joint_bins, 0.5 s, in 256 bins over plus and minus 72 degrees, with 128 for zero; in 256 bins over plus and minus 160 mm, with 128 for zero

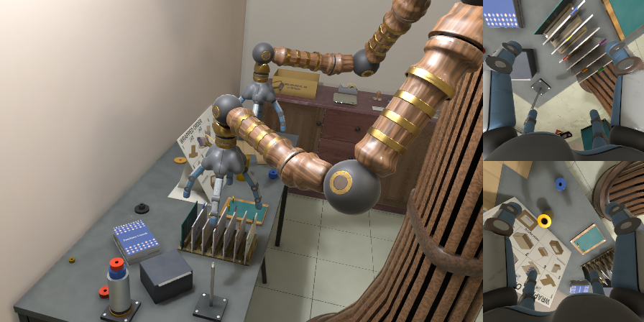R joints 83 43 -97 107 43 -97 -66, 552 -394 287, 0 0 -100, 0 100 0, 195, tips 0 -110 179, 109 0 179, 0 109 179, -109 0 179. L joints 46 30 -86 97 30 -98 135, 580 97 234, 0 0 -100, 0 -100 0, 195, tips 0 110 179, 110 0 179, 0 -110 179, -110 0 179. Torso joints 711. Base. Camera 401 1067 878, 12 -88 -46, -98 -17 7

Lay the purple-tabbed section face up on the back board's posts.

129 128 127 129 128 128 128 255 128 128 128 128 128 128 128 128 128 128 128 128 129 128 127 129 127 127 128 255 128 128 128 128 128 128 128 128 128 128 128 128 128 175 158 120
